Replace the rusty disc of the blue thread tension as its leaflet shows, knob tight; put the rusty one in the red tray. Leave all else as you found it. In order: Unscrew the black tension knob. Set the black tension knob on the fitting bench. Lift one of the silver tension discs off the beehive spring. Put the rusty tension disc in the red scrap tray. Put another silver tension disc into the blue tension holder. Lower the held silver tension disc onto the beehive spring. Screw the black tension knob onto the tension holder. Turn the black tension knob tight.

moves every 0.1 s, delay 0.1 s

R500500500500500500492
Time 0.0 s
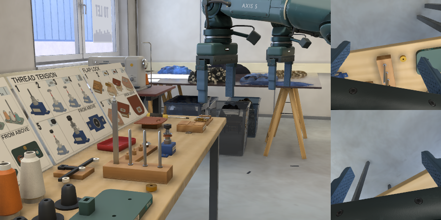C510 R591533552500600500436500423110e655488591 L528529469499600500436500423110e578486414

R507503503
R518508508500500500481
R529513513
R538517517500500500481
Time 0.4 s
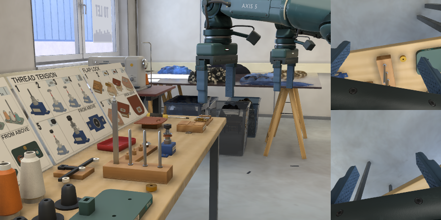C510 R597535554500600500436500423089e658489594 L528529469499600500436500423110e578486414

R543519519
R545520519500500500482e539508527
R545520519e540508524
R543518518500500499490
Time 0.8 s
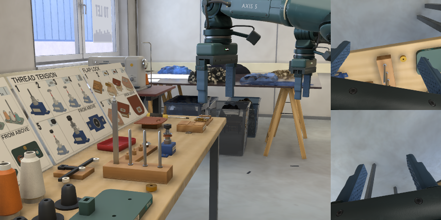C510 R616544562499600500436500423061e673492606 L528529469499600500436500423110e578486414

R536516516
R527512512
R515507506
R506503503
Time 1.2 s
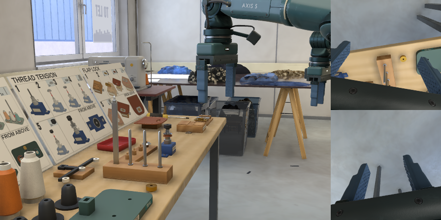C510 R630550567500600500436500423055e688497614 L528529469499600500436500423110e578486414

hold
R500500500
hold
hold
L500501498
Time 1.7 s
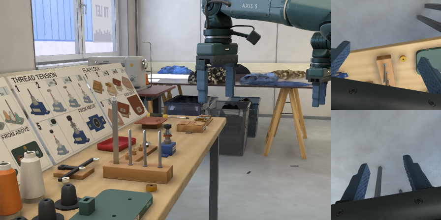C510 R631550568500600500436500423055e690498614 L528529469499600500436500423110e578486414

L501502495501500499500
L501503492502500499500
L501504489503500498500e504507490
L502506487503501498500e505508489
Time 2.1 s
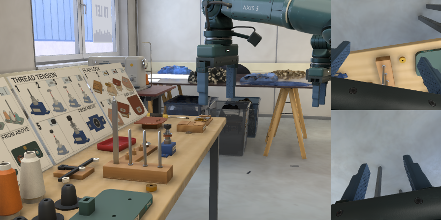C510 R631550568500600500436500423055e690498614 L528530467500600502436502423110e578488412

L503508486504501497500e505511486
L505511484504502496500e505515484
L506513485505503496500e505517484
L506516487506504496500e504521484
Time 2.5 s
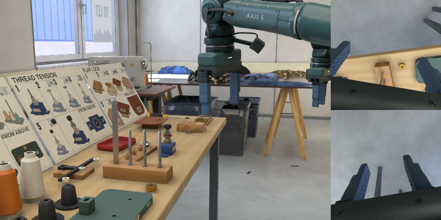C510 R631550568500600500436500423055e690498614 L530534460505599509435510425110e580493406

L508518490508505495500e503525484
L509521494508506494500e502527486
L511523499509508494500e499531489
L512524505510510494500e498533491
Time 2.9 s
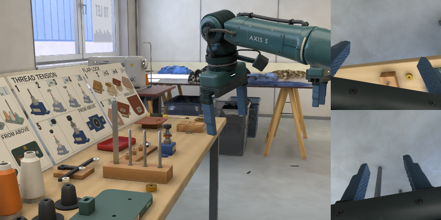C510 R631550568500600500436500423055e690498614 L534542456515597520430524433110e581504399

L514524512510513495500e495532496
L515523518510515495500e492534500
L517522525511517495500e488535505
L518519531511519496500e486535509
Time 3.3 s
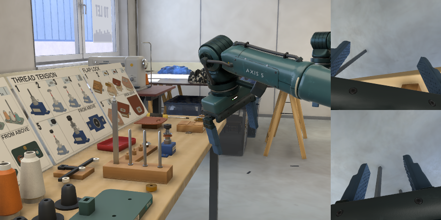C510 R631550568500600500436500423055e690498614 L540553463528591530421539453110e579519397

L520516536511521497500e483534515
L520511540511523499500e481528521
L521506545511524501500e478523527
L522502547510524503500e478517530
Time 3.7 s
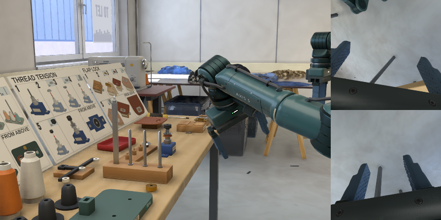C510 R631550568500600500436500423055e690498614 L549559480542585533412547489110e572533404

L524499548509525504500e477513535
L524496548508525506500e478506536
L525493547507524508500e479500538
L527491544506524510500e480493541
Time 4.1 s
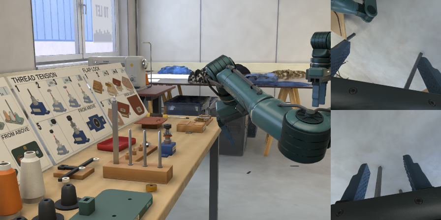C510 R631550568500600500436500423055e690498614 L560558501547584526413539529110e562539419

L527490540505523511500e483488539
L526489535504522511500e486485538
L526490531502521512500e489481537
L525491527501520513500e491475535
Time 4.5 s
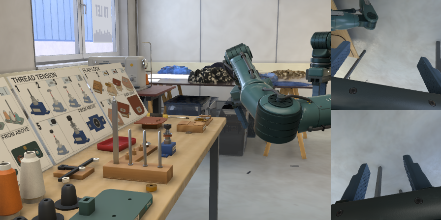C510 R631550568500600500436500423055e690498614 L572554517539590516424522561110e555534437

L522492523501519513500e495473532
L520493519500518513500e497476530
L518493515499515512500e500474528
L515496512499513511500e502475523
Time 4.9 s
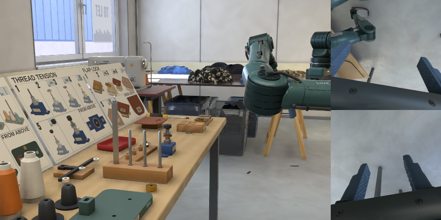C510 R631550568500600500436500423055e690498614 L582550527524597507441508580110e552523452

L513496510499512511500e503476519
L510496507498511510500e504478517
L508498505498509509500e505480515
L506499504499507507500e505484512
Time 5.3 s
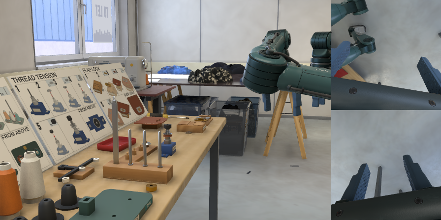C510 R631550568500600500436500423055e690498614 L587549531508600502455502589110e554512461

L504498503499505506500e504487509
L502499502499504504500e503492507
L501500501500502502500
hold
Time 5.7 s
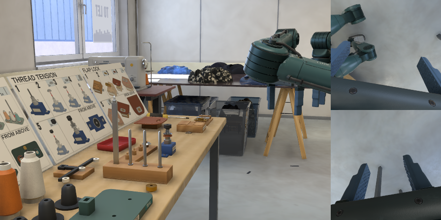C510 R631550568500600500436500423055e690498614 L589548532500600500462500592110e556506465

L500499500500500500500
hold
hold
hold
B504499503
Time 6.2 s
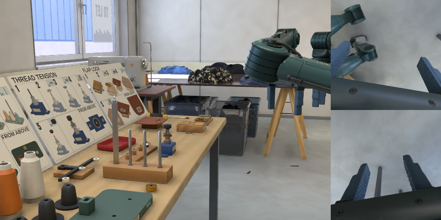C510 R631550568500600500436500423055e690498614 L589548532500600500462500592110e556506465

B511496509
B521493516
L500501501 B530491523
B537489529
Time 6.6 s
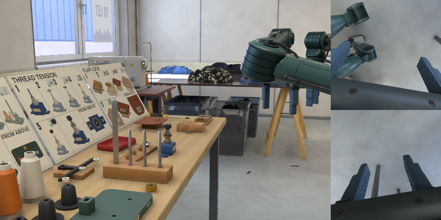C510 R624550572500600500439500421055e684498619 L584548534500600500458500591110e554506466

B544486534
B550484539
B556483543
B560483546
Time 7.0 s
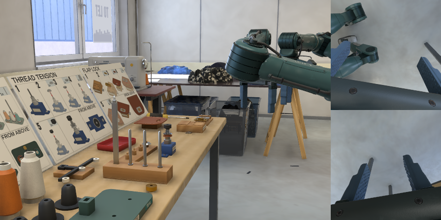C510 R604550583500600500448500415055e659498635 L568548542500600500449500586110e546506470

B563482548
B565481550
B565481550
B564482550
